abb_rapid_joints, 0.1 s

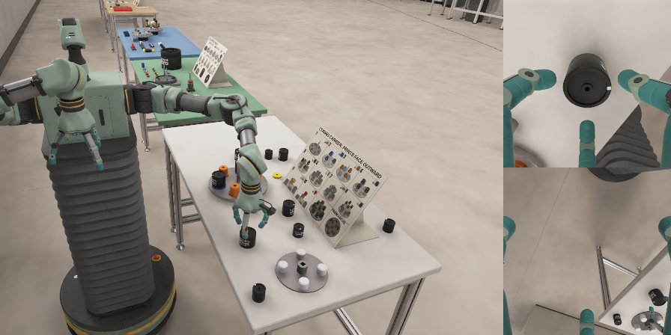R joints 110 15 -75 105 -113 130 139, 383 -10 321, 0 0 -100, 0 100 0, 142, tips 0 -82 147, 71 41 147, -71 41 147. L joints 98 52 -115 69 -105 89 -46, 560 449 73, 0 0 -100, 82 -57 0, 69, tips 0 42 146, 37 -21 146, -36 -21 147. Torso joints 382. Base. Camera 1415 73 866, -78 34 -52, 37 93 5
T_ROB_R: MoveAbsJ [109.6,14.7,-75.1,105.2,-112.7,129.6,139.2], vmax, fine, tool0;
T_ROB_R: g_MoveTo 142.1;
T_ROB_R: Set_thumb [0.0,-81.8,146.7];
T_ROB_R: Set_index [70.8,40.8,146.7];
T_ROB_R: Set_middle [-70.7,40.8,146.7];
T_ROB_L: MoveAbsJ [98.3,52.0,-114.6,69.5,-105.1,88.9,-46.0], vmax, fine, tool0;
T_ROB_L: g_MoveTo 68.6;
T_ROB_L: Set_thumb [0.0,42.5,146.3];
T_ROB_L: Set_index [36.8,-21.3,146.2];
T_ROB_L: Set_middle [-36.4,-20.9,146.5];
Set_torso [381.6];
Set_base [0.0,0.0,0.0];

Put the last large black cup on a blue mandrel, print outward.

T_ROB_R: Set_index [70.7,40.7,146.8];
T_ROB_R: Set_middle [-70.7,40.7,146.8];
T_ROB_L: MoveAbsJ [95.8,51.5,-114.2,68.6,-105.0,86.8,-45.3], vmax, fine, tool0;
T_ROB_L: g_MoveTo 69.3;
T_ROB_L: Set_thumb [0.0,42.7,146.3];
T_ROB_L: Set_index [37.1,-21.5,146.2];
T_ROB_L: Set_middle [-37.2,-20.9,146.6];
Set_base [0.1,0.0,0.0];
